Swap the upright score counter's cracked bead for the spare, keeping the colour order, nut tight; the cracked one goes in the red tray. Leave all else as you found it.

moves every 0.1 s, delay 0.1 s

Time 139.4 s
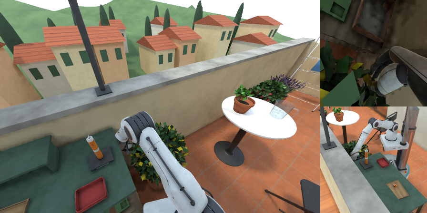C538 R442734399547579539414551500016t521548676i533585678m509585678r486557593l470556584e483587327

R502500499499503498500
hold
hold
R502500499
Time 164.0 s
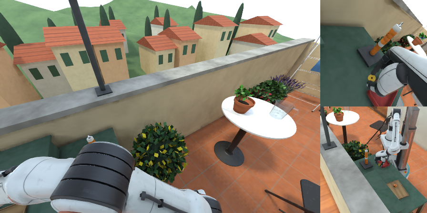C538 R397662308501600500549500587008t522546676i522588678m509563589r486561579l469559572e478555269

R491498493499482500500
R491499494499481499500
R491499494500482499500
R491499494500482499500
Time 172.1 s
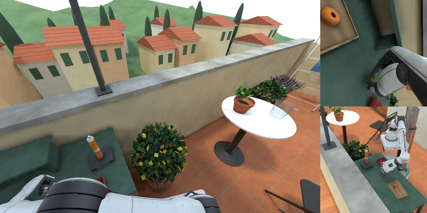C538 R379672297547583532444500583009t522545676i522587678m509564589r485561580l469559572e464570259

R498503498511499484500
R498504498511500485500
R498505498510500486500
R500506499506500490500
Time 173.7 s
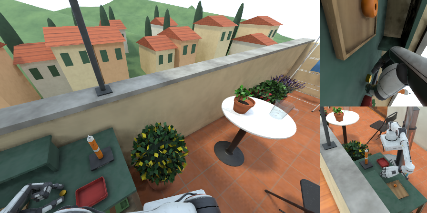C538 R379673297568556547443500582023t521536676i522598678m509562597r486558588l469556578e453595254

R503486501493501511500m500500503r500500503l501498504
R504489502490501515500m500500503r500500503
R504491502489500517500r500500503l500501502
R505490503488500517500m500500503
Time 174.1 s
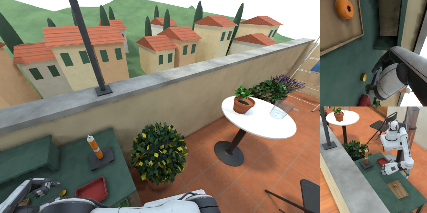C538 R379668297560569541443500582024t521535676i521598678m509563602r486558591l470554583e458581256

R505491502488500517500l500501502
R505491503489501517500m500499502
R505491503489501516500
R504491502488500516500
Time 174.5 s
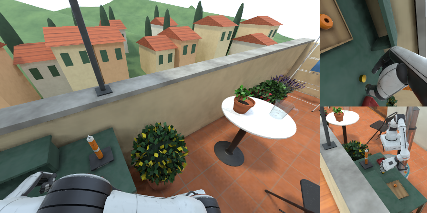C538 R380665297540587528443500582024t521535676i521598678m509562605r486557593l470555585e470563261

R505491503488500517500
R505492503489501517500
R505493503489501516500
R504494503490500515500
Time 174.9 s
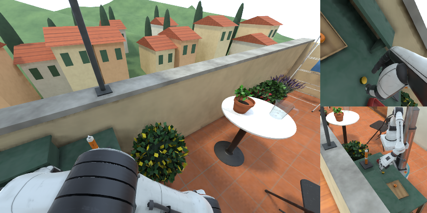C538 R380663297518598512443500582023t521535676i521598678m509562605r486557593l470555585e483551265

R504494503491500513500
R503496502495500508500
R502498501
hold
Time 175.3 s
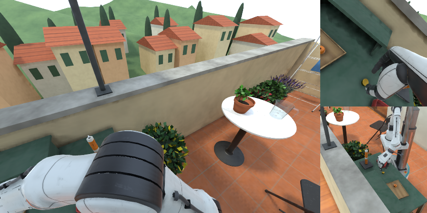C538 R380661298500600500443500582023t521535676i521598678m509562605r486557593l470555585e492545268

hold
R501497500
R501491500e499493500
R501483500e499484500
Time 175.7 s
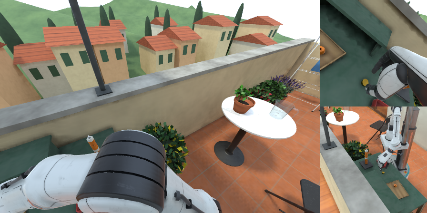C538 R380661298500600500443500582023t521535676i521598678m509562605r486557593l470555585e493545268

R501476500e499479500
R501474500e500478500
R501475500e500479500
R501478500e499480500
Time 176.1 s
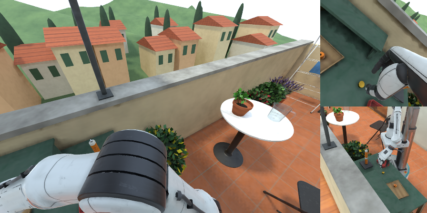C538 R380659298500600500443500582023t521535676i521598678m509562605r486557593l470555585e493546268

R501479500e498481500
R501481500e498481500
R501486500e496482501
hold
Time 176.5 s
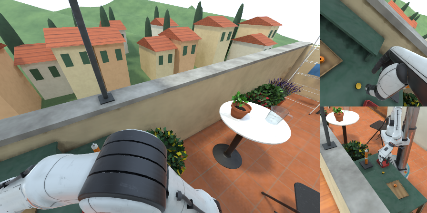C538 R380660298500600500443500582023t521535676i521598678m509562605r486557593l470555585e493545268

hold
hold
hold
hold
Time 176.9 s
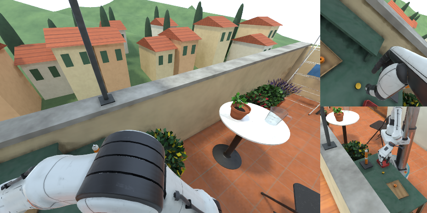C538 R380661298500600500443500582023t521535676i521598678m509562605r486557593l470555585e492545268

Rt500499500i500501500
Rt500493502i501509502m499500508
Rt500477503i502521503m498504530
Rt500465502i506535502m497535561
Rt501463498i506538497m498580561
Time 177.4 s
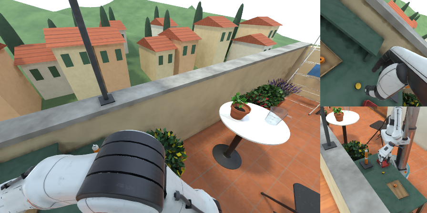C538 R380661298500600500443500582037t521526678i522609680m508561617r486557593l470555585e493545268

Rt500471496i509526496m501580537
Ri507513496m503545508
Ri505504499m503517499
hold
